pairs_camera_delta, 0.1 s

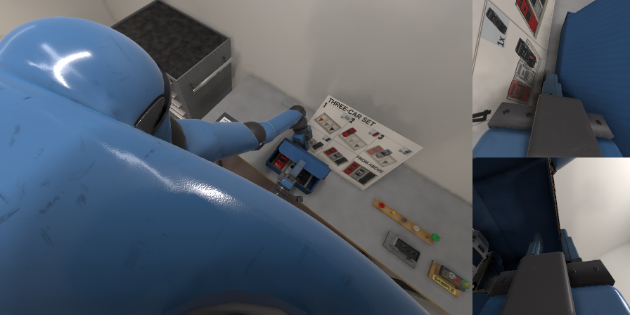R 287 27 761, 58 -81 -7, -24 -8 -97, 37. L 366 -51 910, 43 65 62, -64 71 -30, 0. Base. Camera 887, 0 -38 -93

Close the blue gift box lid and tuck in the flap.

R: position x=-4 y=+12 z=+13 rotation rx=-11.0 ry=-8.3 rz=+3.7 grip=-1 | L: position x=+0 y=+1 z=+2 rotation rx=+0.1 ry=+0.5 rz=-0.5 | base forward=+0 left=+0 turn_left=+0.0
